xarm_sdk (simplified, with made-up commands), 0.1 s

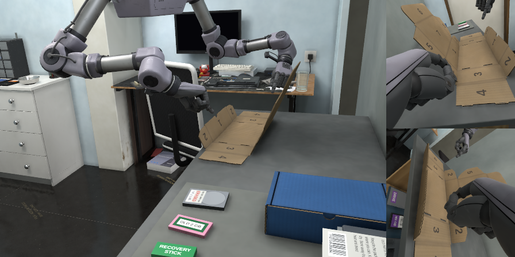R 316 -236 950, 39 8 -92, 31 93 21, 0, tips 33 78 95, 26 107 124, 5 40 64, -11 38 59, -27 36 54. L 417 236 930, -22 -33 -92, -42 88 -21, 0, tips 33 -78 95, 26 -110 121, 5 -40 64, -11 -38 59, -27 -36 54. Base. Camera 800 -1160 1297, -46 82 -34, 88 47 -5
right.set_servo_cartesian([316.0, -235.9, 950.3, 167.2, 19.5, 157.4])
right.set_gripper_position(0)
right.move_thumb(33.0, 78.4, 94.7)
right.move_index(26.1, 106.8, 123.8)
right.move_middle(5.0, 40.4, 64.1)
right.move_ring(-11.2, 37.6, 58.8)
right.move_little(-26.8, 36.0, 54.1)
left.set_servo_cartesian([416.7, 236.4, 930.2, -167.1, -19.5, -159.2])
left.set_gripper_position(0)
left.move_thumb(32.7, -78.0, 94.8)
left.move_index(26.4, -109.8, 121.1)
left.move_middle(5.0, -40.2, 64.4)
left.move_ring(-11.2, -37.8, 59.0)
left.move_little(-26.8, -35.8, 54.0)
base.move(0.0, 0.0, 0.0)

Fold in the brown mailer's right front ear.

right.set_servo_cartesian([314.3, -237.6, 950.2, 167.3, 19.5, 157.4])
right.move_thumb(32.9, 78.3, 94.5)
right.move_index(26.5, 110.8, 121.2)
right.move_middle(5.0, 40.0, 64.2)
right.move_ring(-11.0, 37.6, 58.6)
right.move_little(-26.6, 36.1, 54.0)
left.set_servo_cartesian([414.6, 234.8, 928.8, -167.0, -19.6, -159.2])
left.move_thumb(32.6, -78.6, 94.5)
left.move_index(26.3, -109.8, 121.0)
left.move_middle(5.0, -40.2, 64.3)
left.move_ring(-11.4, -37.8, 58.9)
left.move_little(-26.7, -35.8, 53.9)
base.move(-27.0, -36.9, 2.4)
